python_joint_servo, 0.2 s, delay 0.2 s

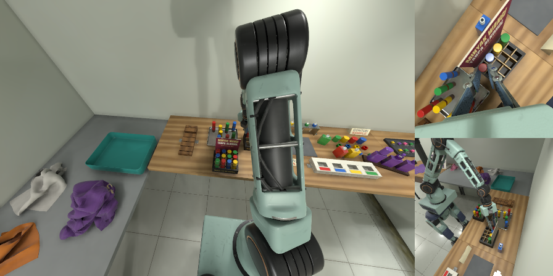R joints -24 35 -26 110 1 22 41, 571 -33 94, 28 -22 -93, -60 -80 0, 21. Torso joints 397. Base. Camera -3 144 680, 65 7 -76, 11 -99 0
arm.servo_j([-0.424, 0.603, -0.452, 1.917, 0.017, 0.392, 0.711])
arm.gripper.move(0.021)
torso.move(0.397)
base.move(0.000, 0.000, 0.000)

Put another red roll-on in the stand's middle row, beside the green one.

arm.servo_j([-0.423, 0.607, -0.451, 1.916, 0.018, 0.394, 0.711])
arm.gripper.move(0.036)
